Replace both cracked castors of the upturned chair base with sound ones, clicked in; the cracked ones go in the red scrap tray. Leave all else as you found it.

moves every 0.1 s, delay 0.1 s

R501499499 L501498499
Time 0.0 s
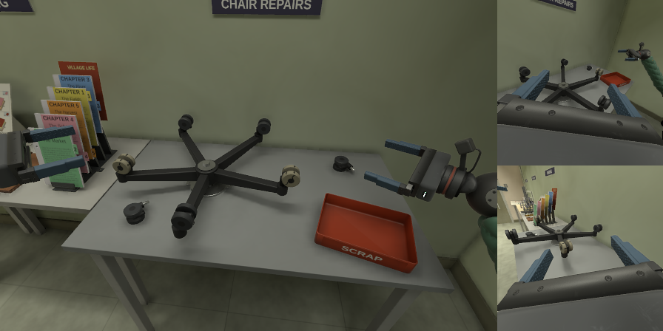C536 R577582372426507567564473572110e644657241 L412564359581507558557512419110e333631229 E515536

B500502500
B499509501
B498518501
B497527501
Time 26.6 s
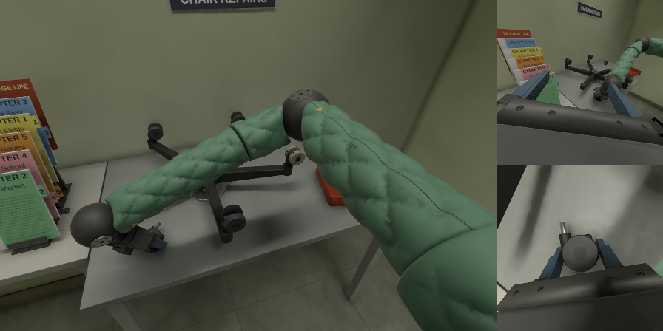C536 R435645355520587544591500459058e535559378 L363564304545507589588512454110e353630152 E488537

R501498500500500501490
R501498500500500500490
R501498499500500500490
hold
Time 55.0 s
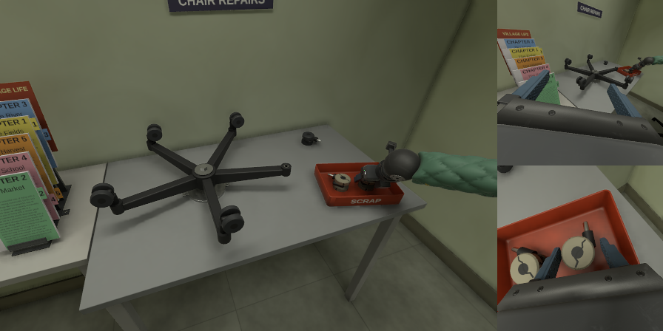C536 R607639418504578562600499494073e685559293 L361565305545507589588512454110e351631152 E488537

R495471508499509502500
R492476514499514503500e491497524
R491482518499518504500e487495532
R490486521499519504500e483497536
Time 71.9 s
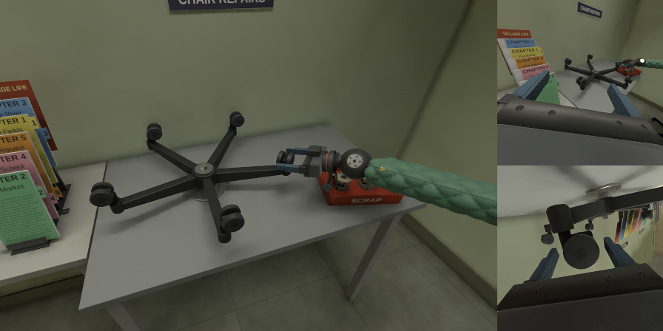C536 R528611410412522543456500410086e674589307 L361564304545507589588512454110e351630152 E488537

R525470487
R529469484
R529473485
R524480487
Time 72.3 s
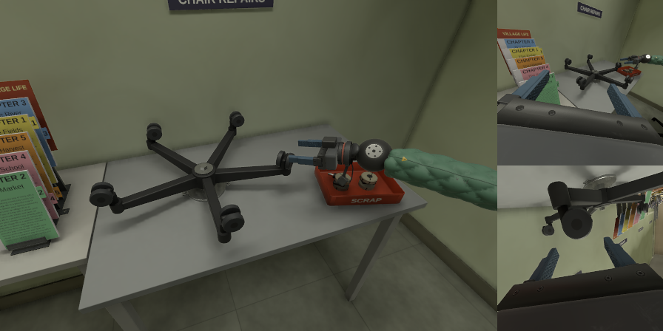C536 R538600405412522543456500410086e681578297 L361564304545507589588512454110e351630152 E488537

R516486492
R509492495
hold
hold
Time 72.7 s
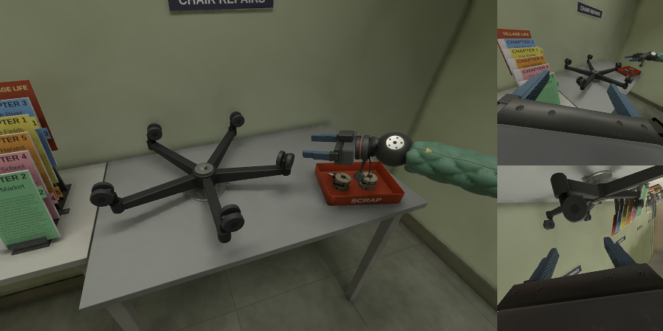C536 R544595403412522543456500410086e683574293 L361564305545507589588512454110e351630152 E488537

R500498499
hold
hold
hold
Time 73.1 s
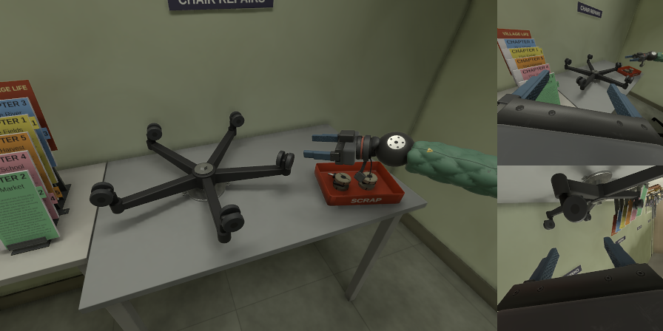C536 R544595403412522543456500410086e683574293 L361564305545507589588512454110e351630152 E488537

hold
hold
hold
hold
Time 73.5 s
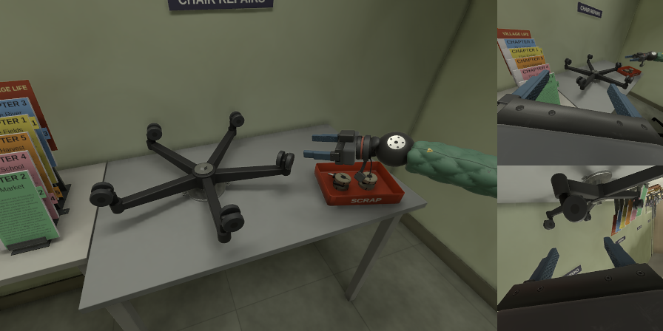C536 R544595403412522543456500410086e683574293 L361564305545507589588512454110e351630152 E488537

done
